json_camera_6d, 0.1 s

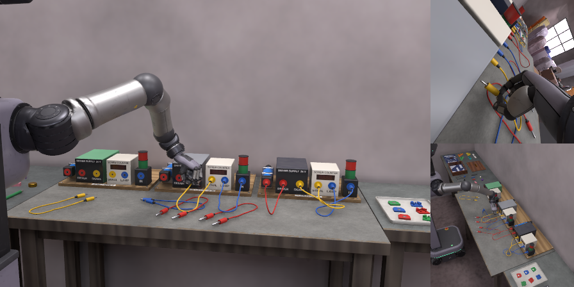R -80 143 1500, -2 99 17, 95 7 -30, 0, tips 13 31 90, 16 43 92, 6 38 53, -8 36 48. Base. Camera 469, 1 -98 -19
{"arm": {"position": [-0.080, 0.143, 1.500], "rotation": [0.311, -0.155, 0.938, 0.950, 0.068, -0.304], "gripper": 0.000, "thumb": [0.013, 0.031, 0.090], "index": [0.016, 0.043, 0.092], "middle": [0.006, 0.038, 0.053], "ring": [-0.008, 0.036, 0.048]}, "base": [0.000, 0.000, 0.000]}

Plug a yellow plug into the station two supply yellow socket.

{"arm": {"position": [-0.078, 0.140, 1.513], "rotation": [0.319, -0.168, 0.933, 0.948, 0.076, -0.310], "gripper": 0.001, "thumb": [0.016, 0.044, 0.084], "index": [0.018, 0.032, 0.085], "middle": [0.005, 0.038, 0.053], "ring": [-0.008, 0.036, 0.047]}, "base": [0.000, 0.000, 0.000]}
